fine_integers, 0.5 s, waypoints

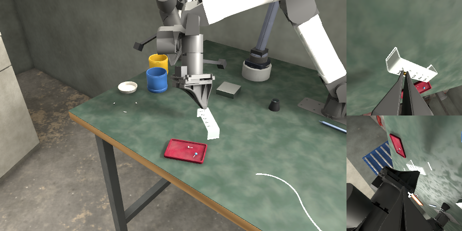R 329 -111 133, 42 77 -47, -53 -21 -82, 0. L 343 28 49, 30 28 -91, 13 93 33, 5. Camera 912 453 518, -59 -56 -58, -69 73 -1
32933,-11082,13350,-18710,8665,-805,0,34313,2822,4927,2571,28111,4531,488

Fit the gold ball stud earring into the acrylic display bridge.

32941,-11083,13329,-18702,8681,-802,0,34288,2854,4672,2592,28141,4596,442
